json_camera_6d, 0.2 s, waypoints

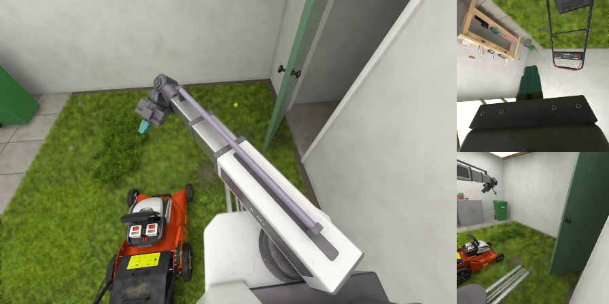R -320 -87 671, -55 79 27, 83 54 13, 0. Base. Camera 1780, 0 -54 -84
{"arm": {"position": [-0.320, -0.087, 0.671], "rotation": [0.044, -0.297, 0.954, 0.833, 0.538, 0.129], "gripper": 0.000}, "base": [0.000, 0.000, 0.000]}

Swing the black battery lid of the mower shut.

{"arm": {"position": [-0.377, -0.082, 0.654], "rotation": [0.044, -0.179, 0.983, 0.833, 0.550, 0.063], "gripper": 0.000}, "base": [0.000, 0.000, 0.000]}
